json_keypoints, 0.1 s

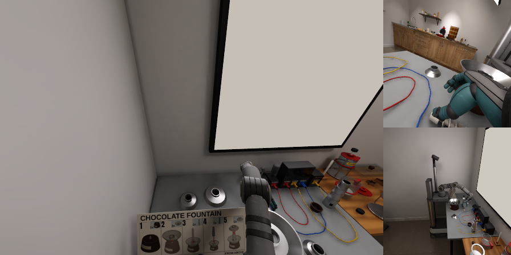R 427 -302 91, -8 -50 -86, -99 -3 11, 47, tips 13 10 105, 18 69 106, 4 69 106. Base. Camera 31 153 784, 88 -5 -47, -6 -100 0
{"arm": {"points": [436.1, -241.8, 194.6, 460.0, -301.0, 87.6, 393.8, -303.3, 94.8], "thumb": [12.6, 9.8, 104.7], "index": [18.0, 69.2, 105.6], "middle": [3.6, 68.9, 105.6]}, "base": [0.0, 0.0, 0.000]}

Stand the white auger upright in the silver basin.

{"arm": {"points": [436.2, -206.5, 148.5, 458.0, -266.3, 41.8, 394.0, -267.1, 48.6], "thumb": [12.7, 12.2, 104.1], "index": [18.0, 66.5, 105.1], "middle": [3.6, 66.7, 105.1]}, "base": [0.1, 0.1, 0.000]}
